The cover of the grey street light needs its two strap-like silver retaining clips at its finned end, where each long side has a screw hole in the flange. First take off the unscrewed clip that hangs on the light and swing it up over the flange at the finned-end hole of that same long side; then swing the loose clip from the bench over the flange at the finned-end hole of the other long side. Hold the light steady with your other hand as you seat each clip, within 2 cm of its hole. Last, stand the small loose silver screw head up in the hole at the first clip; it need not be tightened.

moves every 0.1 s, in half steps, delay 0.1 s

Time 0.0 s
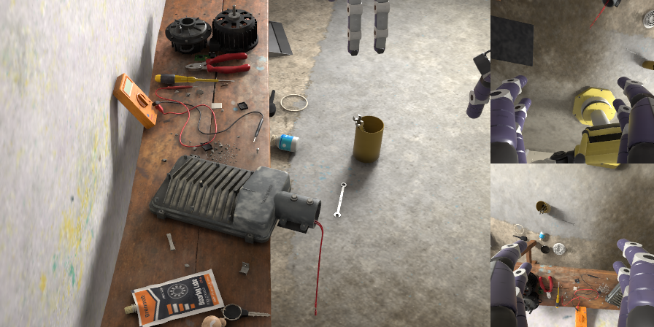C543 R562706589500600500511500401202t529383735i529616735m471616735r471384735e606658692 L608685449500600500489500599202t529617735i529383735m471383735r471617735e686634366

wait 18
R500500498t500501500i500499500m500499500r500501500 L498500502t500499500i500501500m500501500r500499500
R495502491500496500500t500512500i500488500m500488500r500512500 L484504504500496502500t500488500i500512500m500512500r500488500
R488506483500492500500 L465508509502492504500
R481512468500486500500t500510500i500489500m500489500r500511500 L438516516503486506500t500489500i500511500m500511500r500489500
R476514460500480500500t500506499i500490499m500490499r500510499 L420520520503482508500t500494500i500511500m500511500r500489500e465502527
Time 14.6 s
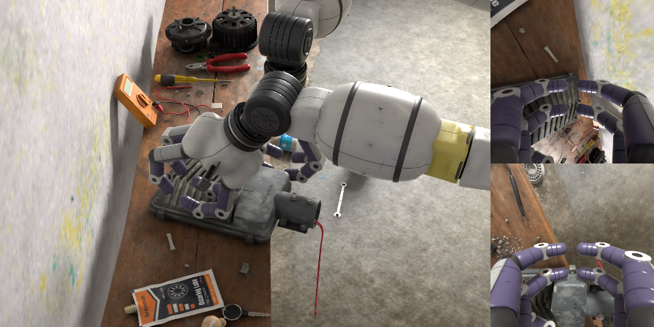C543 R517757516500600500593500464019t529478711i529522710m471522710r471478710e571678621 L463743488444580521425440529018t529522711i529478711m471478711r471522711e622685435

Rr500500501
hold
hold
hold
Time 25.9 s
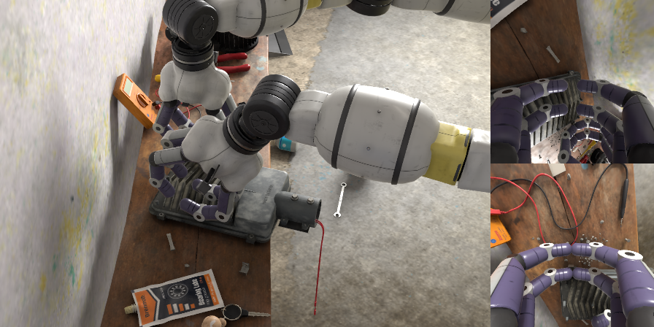C543 R471755534499600500595501468000t529488709i529509708m471511708r471489708e570687596 L463744487445581522425441529018t529522711i529478711m471478710r471522711e622686435

R499504494t500499501i500501501m500501501r500499501
R499502494m500502501r500498501
Lm500496502
R498502496
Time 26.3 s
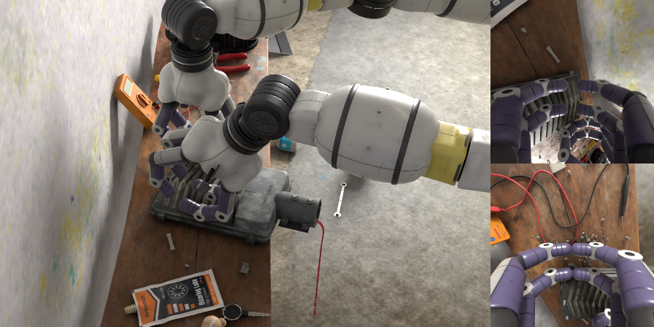C543 R470755533499600500595501468000t529487710i529511709m471512709r471488709e571688594 L463744487445581522425441529018t529522711i529478711m471479710r471522711e622686435

R498502496t500503498i500496498m500496498r500504498
R499502494t500506497i500492496m500492496r500508496
R498502496i500492495m500492496r500508496
R498502496t500502499i500497498m500498499r500502499
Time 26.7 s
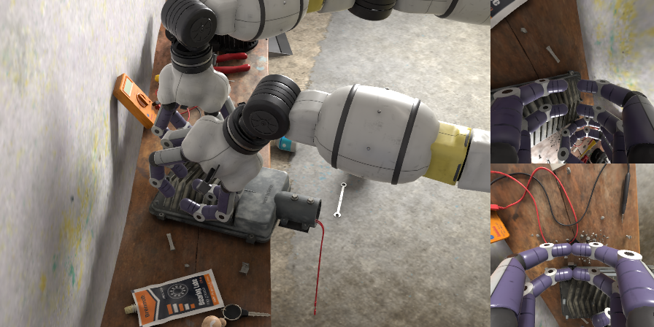C543 R470756531499600500595501468000t529489709i529509709m471511708r471490708e571688591 L463744487445581522425441529018t529522711i529478711m471478710r471522711e622686435

Rt500499500i500501500m500501501r500499501
R498500498r500498501
Rt500499500
hold
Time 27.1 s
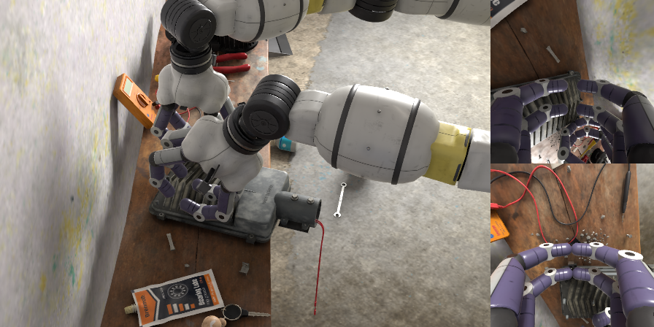C543 R470756531499600500595501468000t529487710i529511709m471512709r471488709e571688591 L463744487445581522425441529018t529522711i529478711m471478710r471522711e622686435

Rt500503499i500496498m500496498r500504498
R500500502t500502499i500498499m500498499r500503499
R500496502t500497500i500504500m500503500r500498500
R499494506t500490501i500511501m500510501r500491501
R501494510t500489502i500513502m500511501r500489502
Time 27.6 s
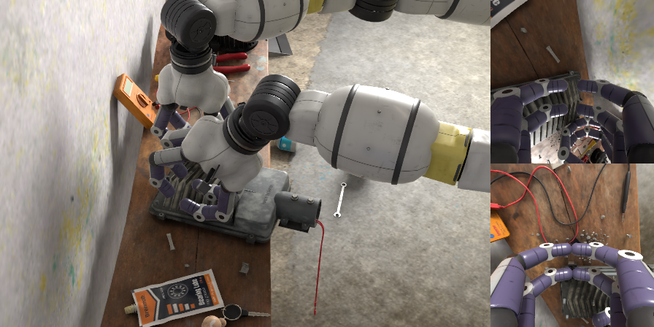C543 R470755531499600500595501468000t529487709i529511709m471512709r471488709e571688591 L463744487445581522425441529018t529522711i529478711m471478710r471522711e622686435

R501496514t500492501 Lm500496503
R501498512t500497500m500504501
R501500508
R501502506t500501500i500499500
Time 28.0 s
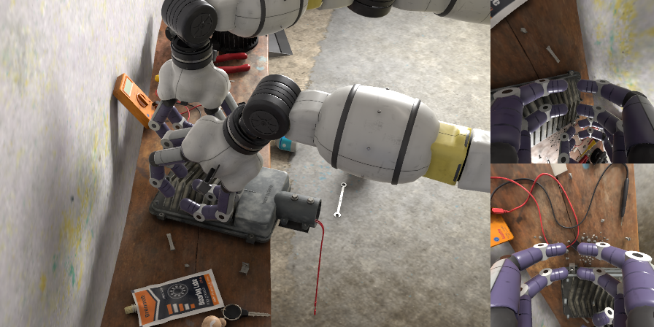C543 R470754534499600500595501468021t529476710i529523711m471522710r471478711e570687595 L463744487445581522425441529018t529522711i529478711m471478711r471522711e622686435

Ri500499500
Lm500496501
hold
hold
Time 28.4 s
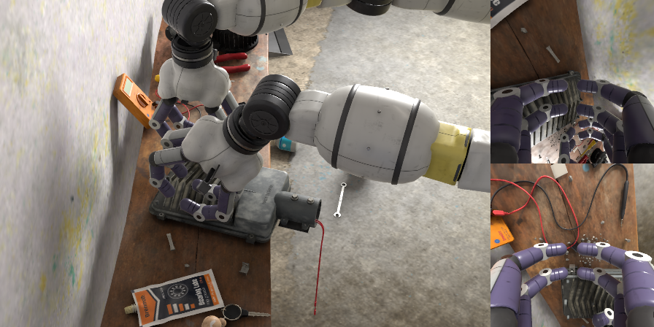C543 R470754534499600500595501468020t529477711i529522711m471522711r471478711e570687596 L463744487445581522425441529018t529522711i529478711m471478711r471522711e622686435

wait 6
R500500502t500505500i500495500m500495500r500505500 L496502502
R502500504 L494494501
R501500508502500498500t500505500i500495500m500495500r500505500 L485484493501502508500
R503500510t500504500i500495500m500495500r500505500 L474478479503504514500m500499500
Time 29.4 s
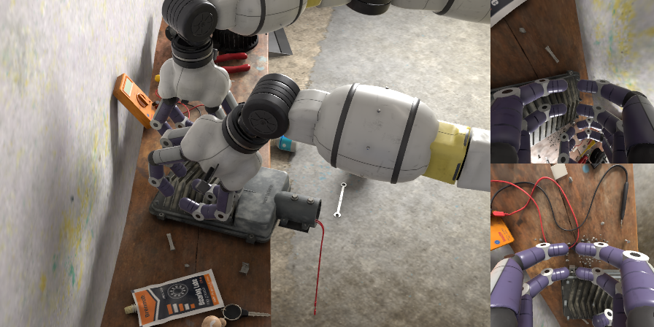C543 R470754536499600501595501468010t529482711i529518711m471518711r471482711e570687596 L462743488444580522426440530018t529522711i529478711m471475712r471522711e622686436

R503500510502500498500t500503500i500495500m500495500r500505500 L459478464506506521500m500502499
R503504512502502498500t500504500i500495500m500495500r500505500 L447486461508508525500m500503499
R503504510t500504500i500495500m500495500r500505500 L442496454507508529500m500503499
R503508510502500498500t500504500i500495500m500495500r500505500 L444504454507508529500
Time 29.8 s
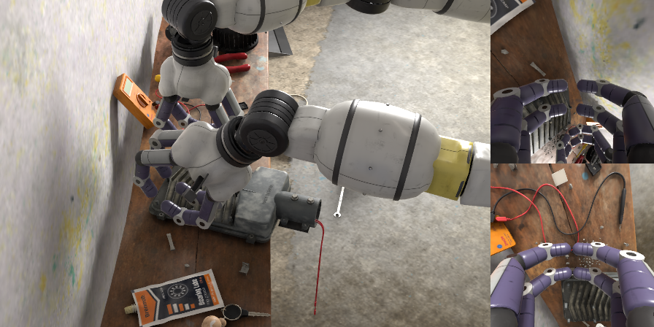C543 R471754537500600502595500468002t529486711i529513711m471513711r471487711e570687597 L453739481436572527435430531018t529522711i529478711m471477711r471522711e622688431

R501506506502500498500t500504500 L456524460506506523500
R502510500t500501499i500497498m500497498r500503498 L469542467505502515500
R500514500t500502499i500496498m500496498r500504498 L484546482501500508500
R500514500 L493532493
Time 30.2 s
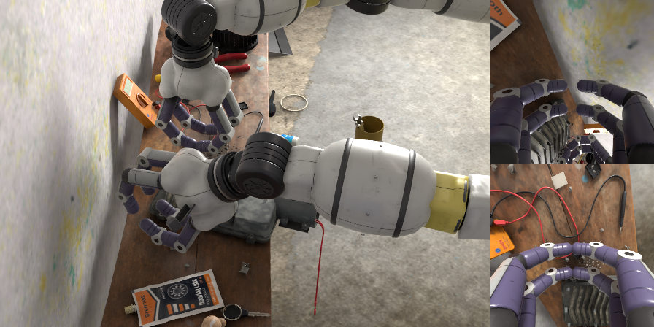C543 R471756538501600503595500467000t529488711i529511711m471511711r471489711e570688598 L445744474429562532445422531018t529521711i529478711m471478711r471522711e621697426

R500508498t500502499m500496498r500504498 L500514502
R500506498 L502504504
R500508498 L503504506
L503504508
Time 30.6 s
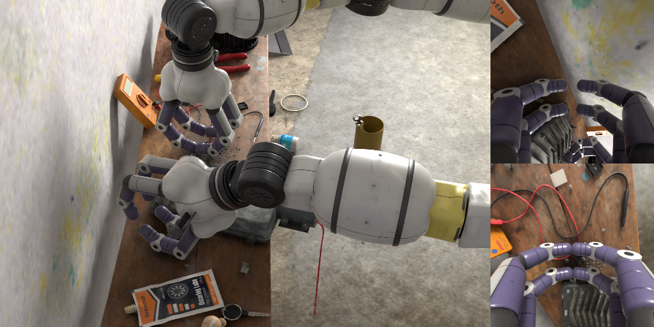C543 R471757538501600503595500467000t529488711i529510711m471511711r471489711e570688598 L445747474428561532447421531018t529521711i529478711m471478711r471522711e621699423

Rm500497498r500503498 L501500506
R500500500i500497498 L501500506
hold
Rt500501499
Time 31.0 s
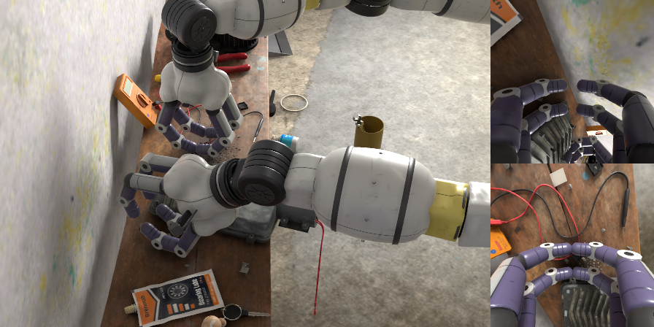C543 R471758538501600503595500467000t529488711i529510711m471511711r471489711e570689598 L445747475428561531447421531018t529521711i529478711m471478711r471522711e621699423

R500502500
Ri500498498m500498498
Rr500502498
Rt500501499 L500500500
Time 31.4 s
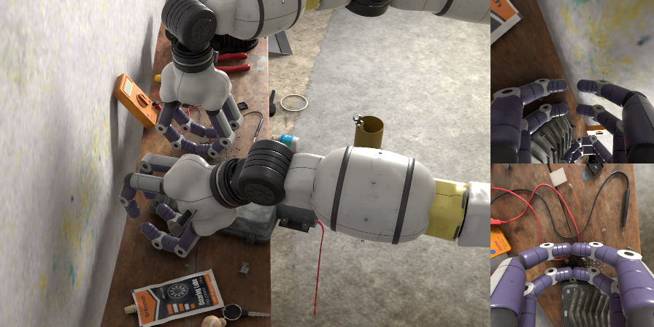C543 R471758538501600503595500467000t529488711i529510710m471511711r471489711e570689598 L446747476428562532447421531018t529521711i529478711m471479711r471522711e621699423

Ri500498499
hold
Rm500498499
hold
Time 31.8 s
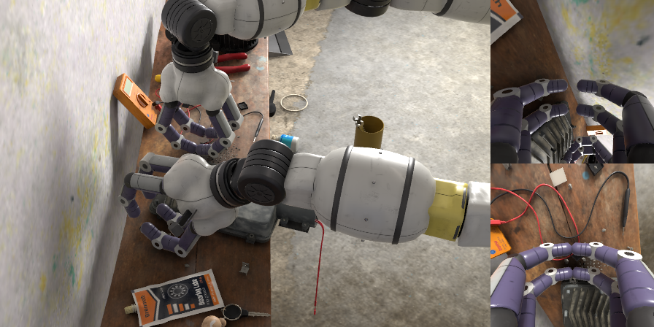C543 R471758538501600503595500467000t529488710i529510710m471511710r471489710e570689598 L446747476428562532447421531018t529521711i529478711m471479711r471522711e621699423

R500500498 L500500502
Rr500502499
R498500498 L502500502m500499499
R498500498
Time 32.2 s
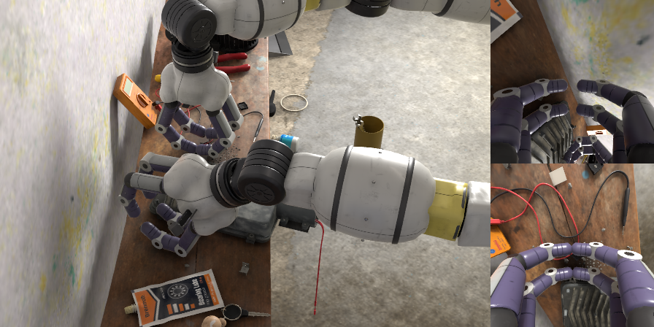C543 R471758538501600503595500467000t529488710i529510710m471511710r471489710e570689597 L446747476428562532447421531018t529521711i529478711m471479711r471522711e621699423

R500500496
R500500496 Lm500499500
R501500494 L500502502
R501500494 Lm500499501
